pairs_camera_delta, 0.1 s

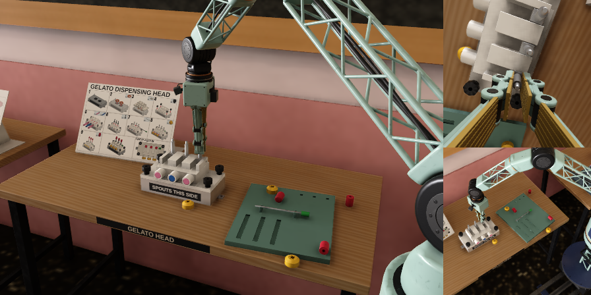R -75 -4 1508, -1 92 40, 20 -39 90, 12. Base. Camera 765, 2 -92 -40

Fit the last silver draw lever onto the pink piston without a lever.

grip=+10 | base forward=+0 left=+0 turn_left=+0.0
